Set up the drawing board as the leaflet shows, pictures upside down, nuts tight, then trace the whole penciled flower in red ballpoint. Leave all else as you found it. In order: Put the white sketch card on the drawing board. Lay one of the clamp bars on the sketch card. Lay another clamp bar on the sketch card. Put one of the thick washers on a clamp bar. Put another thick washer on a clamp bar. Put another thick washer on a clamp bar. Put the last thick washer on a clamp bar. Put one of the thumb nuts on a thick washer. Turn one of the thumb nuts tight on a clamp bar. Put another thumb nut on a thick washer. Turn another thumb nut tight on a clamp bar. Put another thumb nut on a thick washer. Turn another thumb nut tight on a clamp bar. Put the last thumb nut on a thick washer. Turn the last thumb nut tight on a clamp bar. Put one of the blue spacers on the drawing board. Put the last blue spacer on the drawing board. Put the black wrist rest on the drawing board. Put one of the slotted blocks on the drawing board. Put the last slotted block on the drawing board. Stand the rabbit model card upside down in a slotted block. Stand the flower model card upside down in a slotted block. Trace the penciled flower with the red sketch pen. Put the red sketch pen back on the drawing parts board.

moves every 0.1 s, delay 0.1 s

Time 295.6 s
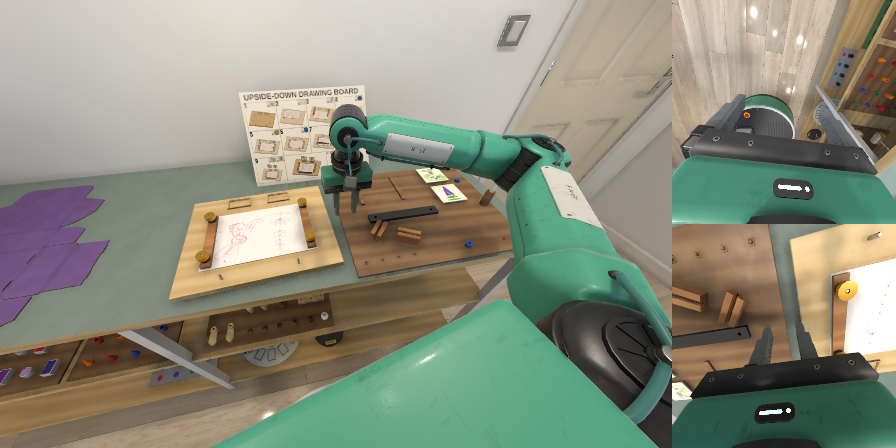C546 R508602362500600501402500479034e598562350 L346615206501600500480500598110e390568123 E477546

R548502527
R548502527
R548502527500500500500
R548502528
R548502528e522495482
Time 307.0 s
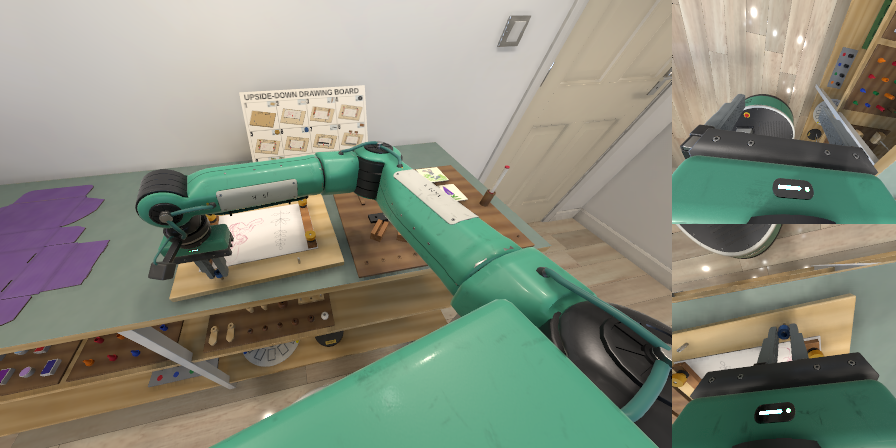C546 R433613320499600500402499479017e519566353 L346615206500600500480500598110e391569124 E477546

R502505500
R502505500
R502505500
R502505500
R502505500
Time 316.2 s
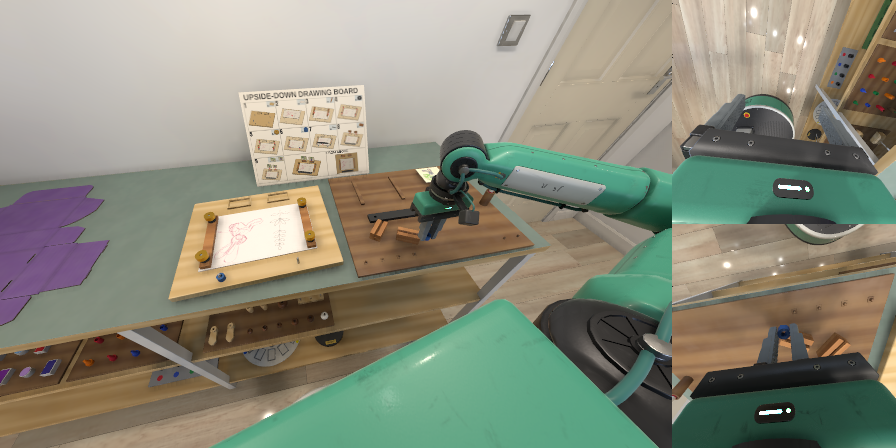C546 R555607342500600501402500479018e639561313 L346615206500600500480500598110e390569124 E477546

R445499492e453505553
R446500492
R447500491
R446499491
R446499491
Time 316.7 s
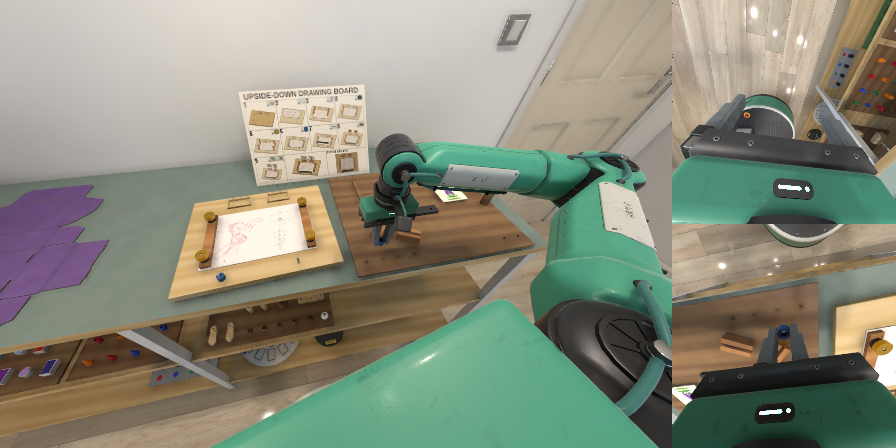C546 R523607338500600500402500479018e615564339 L346615206500600500480500598110e390569124 E477546

R446499491
R447499492e441501526
R448499492e442498521
R451500492
R455501493
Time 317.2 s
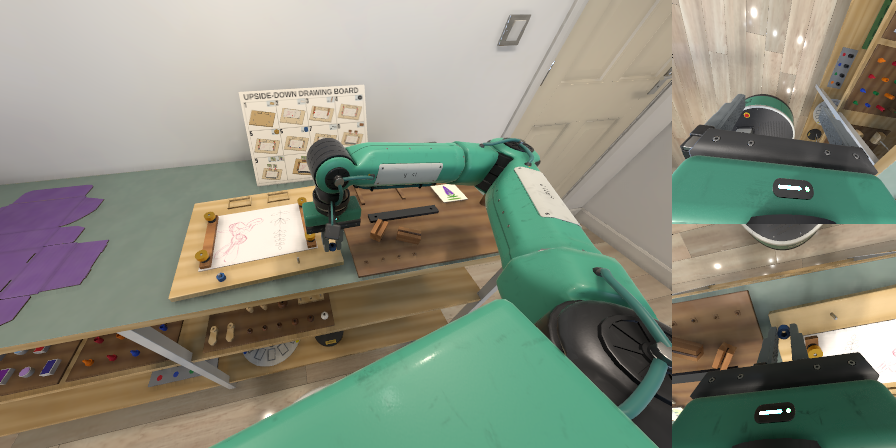C546 R497606334500600500402500479018e583565355 L346615206500600500480500598110e390568124 E477546

R463503494
R474505496
R486504497
R495502498
hold
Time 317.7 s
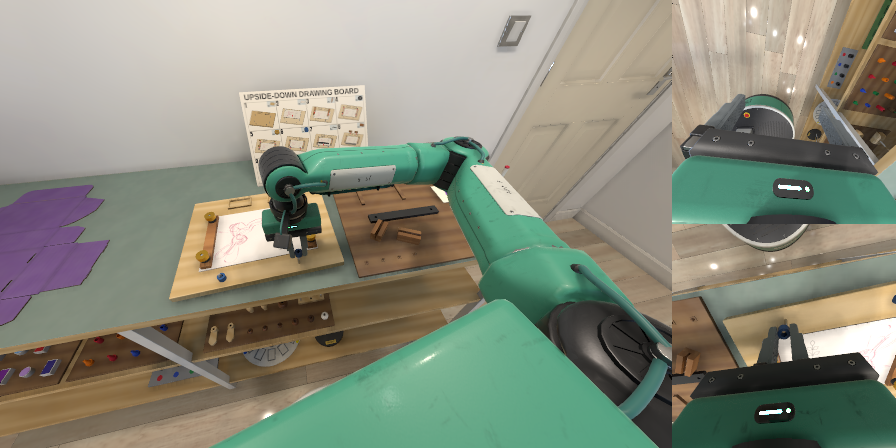C546 R477609331500600501402500479018e564567359 L346615206500600500480500598110e391569124 E477546

hold
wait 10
R502499500
hold
hold
hold
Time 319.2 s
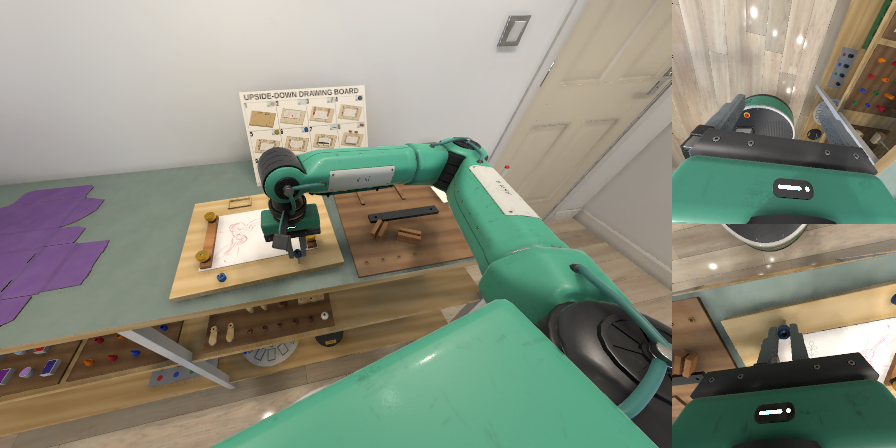C546 R476609331499600501402500479018e564567359 L346615206500600500480500598110e390569124 E477546

R501500499
R501502500
R501504500
R501505500
R502505500
R502505500
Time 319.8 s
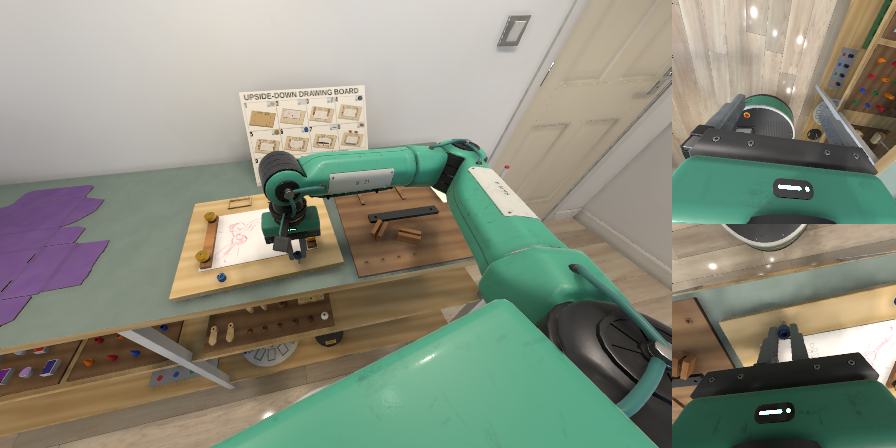C546 R476611331499600501402500479018e564568359 L346615206500600500480500598110e390569124 E477546

R501505499
R501505499
R501505500
R501505500
R501505500
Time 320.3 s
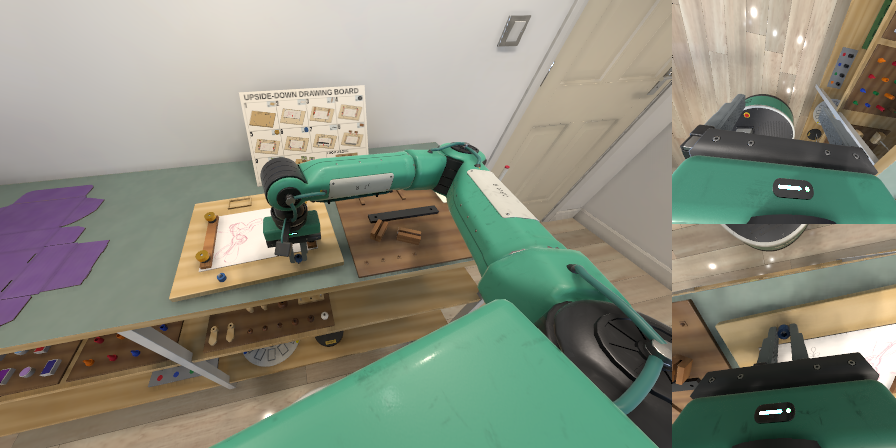C546 R476614331499600500402499478018e564569359 L346615206500600500480500598110e391569124 E477546

R502505499
R502505499
R501505500
R501504500
hold
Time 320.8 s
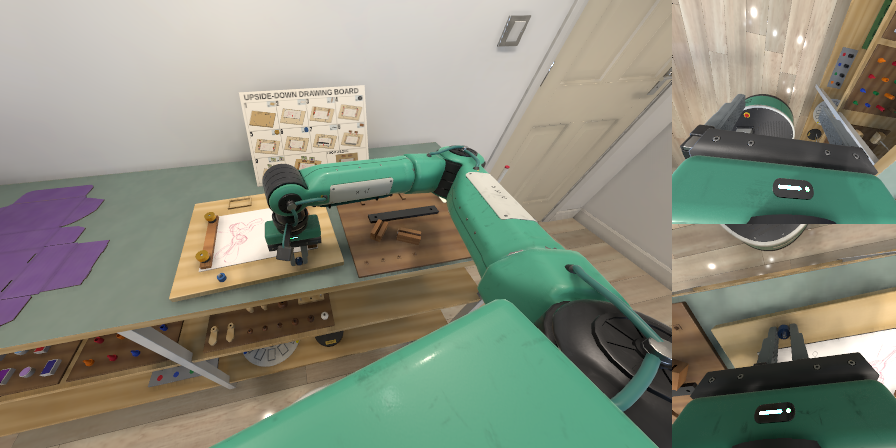C546 R476617331499600500402499478018e565571359 L346615206500600500480500598110e390569124 E477546

hold
R501500500500500500512
hold
hold
R501499499
R501497499
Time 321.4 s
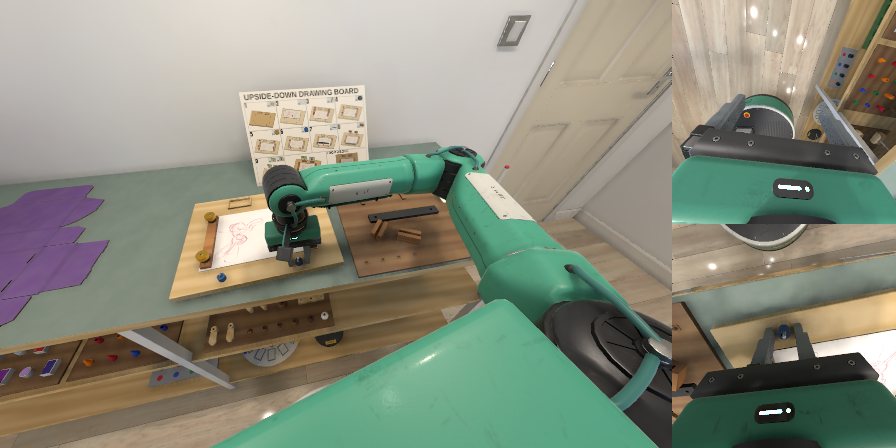C546 R476617331500600500402500479030e564571358 L346615206500600500480500598110e390569124 E477546

R502488499
R504479501500498500516
R515475509500491500500
R528476518500482500500
R540484525500475500500
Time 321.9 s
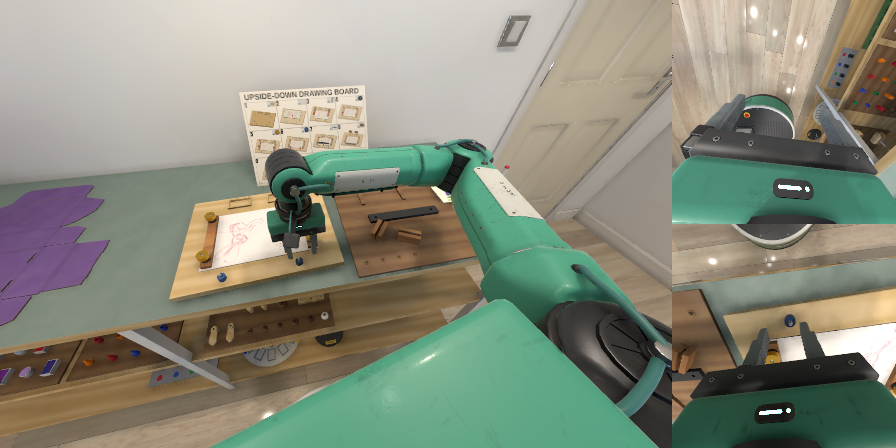C546 R479610333500600501404500473046e567568359 L346616206501600500480500598110e391569124 E477546

R547494528500471500500
R549500530500469500500
R549502531500468500500e551497481
R549502531500468499500
R549502531500469500500
